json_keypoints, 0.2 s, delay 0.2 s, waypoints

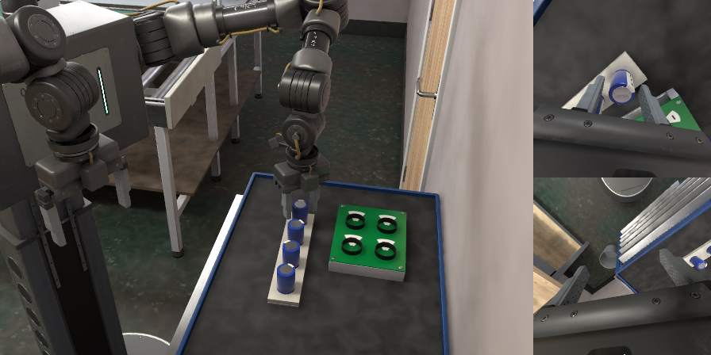R 366 -127 263, 0 0 -100, 0 100 0, 110. L 445 313 51, -1 0 -100, 41 91 0, 54. Base. Camera 999 -460 799, -53 63 -57, 77 64 -1
{"right": {"points": [366.0, -126.5, 383.0, 365.8, -191.5, 263.1, 366.0, -61.5, 263.0]}, "left": {"points": [446.1, 313.3, 170.8, 460.6, 346.9, 50.8, 430.2, 280.0, 50.9]}, "base": [0.0, 0.0, 0.000]}

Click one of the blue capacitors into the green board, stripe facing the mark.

{"right": {"points": [365.7, -126.9, 383.0, 365.6, -191.9, 263.0, 365.8, -61.9, 263.0]}, "left": {"points": [445.2, 312.6, 163.2, 460.0, 346.2, 43.2, 430.0, 279.1, 43.2]}, "base": [-0.1, 0.0, 0.001]}
